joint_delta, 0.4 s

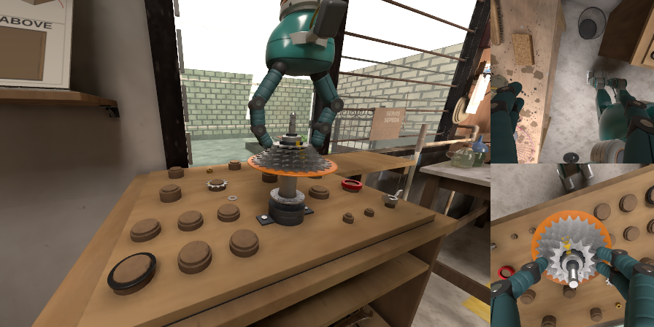R joints 106 90 -67 135 107 -87 3, 366 -234 149, 0 3 -100, 40 92 3, 64, tips 0 -41 145, 12 40 147, -12 40 147. L joints 59 137 -7 111 -39 102 -63, 301 367 361, 0 0 -100, 0 -100 0, 126, tips 0 75 145, 12 -74 147, -12 -74 147. Torso joints 405. Base. Head -30 16. Camera 180 -47 180, 83 -48 -27, -50 -87 0

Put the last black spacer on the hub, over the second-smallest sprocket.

R513502511493519485498502t500500500i500500500m500500500 B500500500
